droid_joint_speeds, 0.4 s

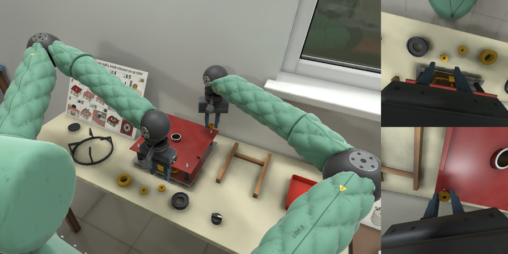R joints 99 14 -92 90 -82 90 -144, 767 142 124, 0 0 -100, -64 77 0, 27. L joints 115 49 -109 142 100 -78 102, 474 139 89, 0 0 -100, -22 97 0, 46. Torso joints 459. Base. Camera 121 -279 731, 60 49 -63, 64 -76 2

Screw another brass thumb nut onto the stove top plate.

[0.00, 0.01, 0.00, 0.01, 0.00, 0.00, 0.00, 0.79, 0.00, 0.00, 0.00, 0.00, 0.00, 0.00, 0.00, 0.58, 0.000, 0.000, 0.000, 0.000]
